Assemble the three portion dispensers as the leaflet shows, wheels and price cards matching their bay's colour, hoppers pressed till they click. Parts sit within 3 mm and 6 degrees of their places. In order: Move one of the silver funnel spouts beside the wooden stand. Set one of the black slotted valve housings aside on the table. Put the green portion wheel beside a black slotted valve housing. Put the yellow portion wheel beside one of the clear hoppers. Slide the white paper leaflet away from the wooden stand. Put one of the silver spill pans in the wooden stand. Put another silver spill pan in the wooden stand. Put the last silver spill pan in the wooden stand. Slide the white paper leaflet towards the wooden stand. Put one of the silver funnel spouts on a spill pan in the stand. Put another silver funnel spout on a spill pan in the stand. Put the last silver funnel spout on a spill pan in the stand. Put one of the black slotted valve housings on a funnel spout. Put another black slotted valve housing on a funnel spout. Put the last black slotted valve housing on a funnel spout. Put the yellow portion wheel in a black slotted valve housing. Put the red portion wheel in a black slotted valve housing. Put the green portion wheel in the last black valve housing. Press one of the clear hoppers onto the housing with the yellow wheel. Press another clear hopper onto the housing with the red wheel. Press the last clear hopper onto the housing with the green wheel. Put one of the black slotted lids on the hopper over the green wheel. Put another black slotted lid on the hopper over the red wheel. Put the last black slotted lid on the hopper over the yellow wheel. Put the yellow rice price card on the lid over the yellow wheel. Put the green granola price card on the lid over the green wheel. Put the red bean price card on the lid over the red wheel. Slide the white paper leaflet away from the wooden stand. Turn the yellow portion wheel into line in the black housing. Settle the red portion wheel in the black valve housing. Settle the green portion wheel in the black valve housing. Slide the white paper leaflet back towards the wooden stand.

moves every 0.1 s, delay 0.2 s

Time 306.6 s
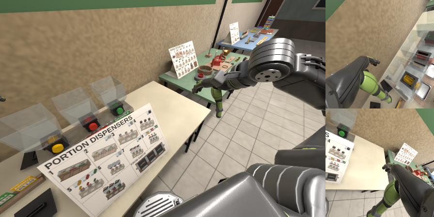C545 R540570329500600499462501592096t515474615i521620615m504620616r487621613l472616593e620549290 L368557305501600499536499407096t515513623i524394624m506393625r490460566l478461560e368549218 E479545

B479538427
B480536431
B482532437
B484529443
B486525450
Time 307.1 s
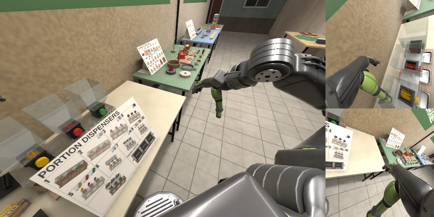C545 R540570329500600499462501592096t515474615i521620615m504620616r487621613l472616593e620549290 L368557305501600499536499407096t515513623i524394624m506393625r490460566l478461560e368549219 E479545

B488521459
B490516468
B493512477
B496507487
hold
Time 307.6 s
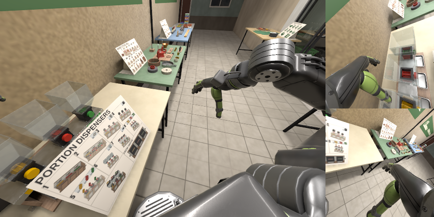C545 R540570329500600499462501592096t515474615i521620615m504620616r487621613l472616593e621549290 L368557305501600499536499407096t515513623i524394624m506393625r490460566l478461560e369549219 E479545

hold
B500500500
E512500
E536499
E568498
